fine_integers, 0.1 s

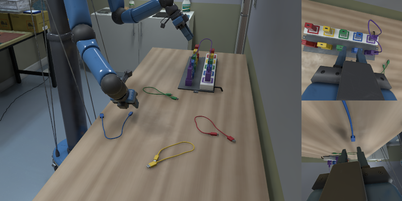R 401 -388 900, 10 69 -72, -99 4 -10, 33. L 578 109 1071, 60 -1 -80, -2 -100 0, 34. Base. Camera 725 -1372 1478, -21 85 -48, 97 24 0
40134,-38767,90022,-17401,17375,5916,3254,57828,10878,107085,29713,-240,9943,3355,0,0,0

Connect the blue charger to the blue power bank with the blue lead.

39785,-39760,89426,-16471,17589,7024,3254,57819,10894,107084,29716,-237,9942,3355,10,7,3
